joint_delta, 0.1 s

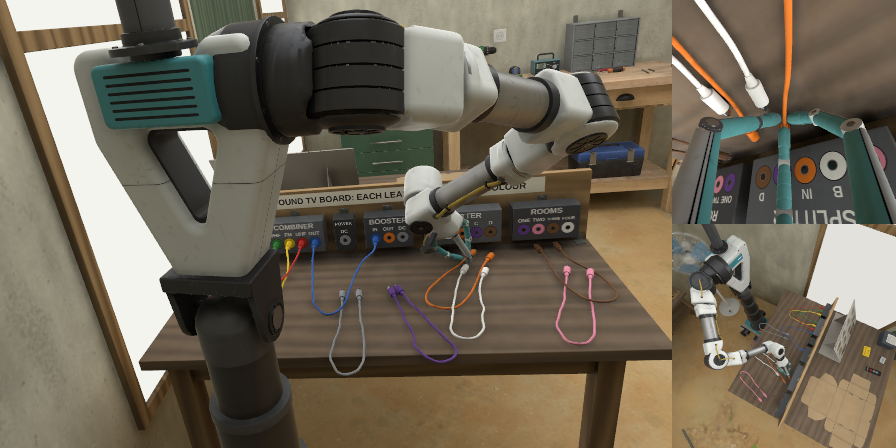R joints 70 46 -116 101 25 -64 55, 633 -290 16, 51 -27 -82, 77 58 29, 10, tips 0 -11 199, 10 6 199, -10 6 199. Torso joints 482. Base. Camera -497 -338 616, 87 29 -40, 27 -96 -11

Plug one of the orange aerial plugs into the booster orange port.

R497498500494498504501493t500504500i496498500m504498500 B500500500
